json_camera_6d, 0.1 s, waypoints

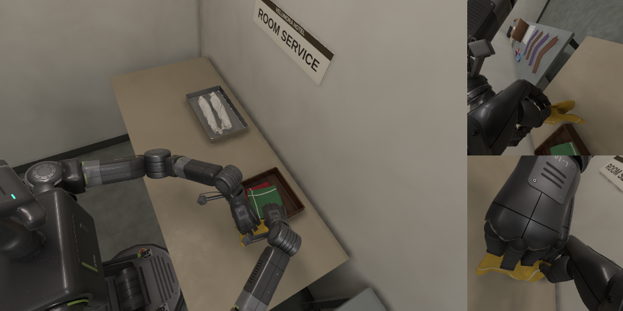R 127 239 869, 9 49 87, -13 -86 50, 0, tips 17 44 122, 22 58 126, 3 58 125, -13 53 122, -28 55 109. L 39 251 848, 17 45 88, -35 -80 48, 0, tips 16 -44 122, 21 -57 125, 5 -57 124, -13 -53 121, -27 -55 109. Base. Camera 1875, 8 -56 -82
{"right": {"position": [0.127, 0.239, 0.869], "rotation": [-0.987, 0.159, 0.015, -0.130, -0.856, 0.501], "gripper": 0.000, "thumb": [0.017, 0.044, 0.122], "index": [0.022, 0.058, 0.126], "middle": [0.003, 0.058, 0.125], "ring": [-0.013, 0.053, 0.122], "little": [-0.028, 0.055, 0.109]}, "left": {"position": [0.039, 0.251, 0.848], "rotation": [-0.920, 0.390, -0.026, -0.354, -0.804, 0.478], "gripper": 0.000, "thumb": [0.016, -0.044, 0.122], "index": [0.021, -0.057, 0.125], "middle": [0.005, -0.057, 0.124], "ring": [-0.013, -0.053, 0.121], "little": [-0.027, -0.055, 0.109]}, "base": [0.000, 0.000, 0.000]}

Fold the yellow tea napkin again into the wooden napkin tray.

{"right": {"position": [0.127, 0.238, 0.869], "rotation": [-0.986, 0.169, -0.003, -0.147, -0.852, 0.503], "gripper": 0.000, "thumb": [0.019, 0.069, 0.109], "index": [0.020, 0.041, 0.118], "middle": [0.004, 0.050, 0.121], "ring": [-0.013, 0.054, 0.121], "little": [-0.028, 0.056, 0.109]}, "left": {"position": [0.038, 0.250, 0.848], "rotation": [-0.921, 0.389, -0.029, -0.355, -0.804, 0.476], "gripper": 0.000, "thumb": [0.019, -0.067, 0.110], "index": [0.020, -0.041, 0.118], "middle": [0.005, -0.050, 0.121], "ring": [-0.013, -0.052, 0.121], "little": [-0.027, -0.055, 0.109]}, "base": [0.001, 0.000, 0.000]}
